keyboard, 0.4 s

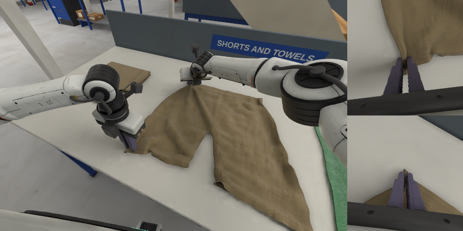R 84 426 607, -6 74 67, 100 0 9, 7. L -145 431 240, 0 100 1, 91 1 -40, 10. Base. Head 9 49. Camera 1246, 0 75 66, 100 0 0

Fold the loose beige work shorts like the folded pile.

R> r8 s1 L> r8 x3
